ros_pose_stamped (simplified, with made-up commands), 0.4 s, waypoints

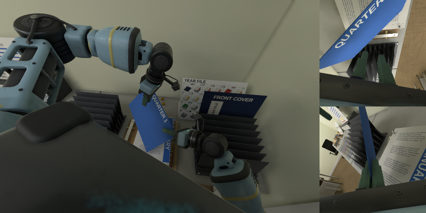R 366 161 238, 6 93 -36, 78 -27 -57, 2. L 395 278 341, -11 30 -95, -99 -7 9, 21. Base. Head 30 45. Camera 102 40 682, 61 35 -71, 50 -87 0
right_pose: {position: {x: 0.3663, y: 0.1611, z: 0.2375}, orientation: {x: -0.751, y: -0.340, z: -0.267, w: 0.499}}
right_gripper: {position: 0.0016}
left_pose: {position: {x: 0.3945, y: 0.2776, z: 0.3411}, orientation: {x: -0.719, y: 0.676, z: 0.144, w: 0.075}}
left_gripper: {position: 0.0215}
base: {forward: 0.0000, left: 0.0000, turn_left: 0.000}
head: {pan: 0.524, tilt: 0.787}

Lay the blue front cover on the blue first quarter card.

right_pose: {position: {x: 0.3507, y: 0.1571, z: 0.2063}, orientation: {x: -0.755, y: -0.170, z: -0.211, w: 0.598}}
right_gripper: {position: 0.0004}
left_pose: {position: {x: 0.3858, y: 0.3150, z: 0.2986}, orientation: {x: -0.783, y: 0.602, z: 0.133, w: 0.083}}
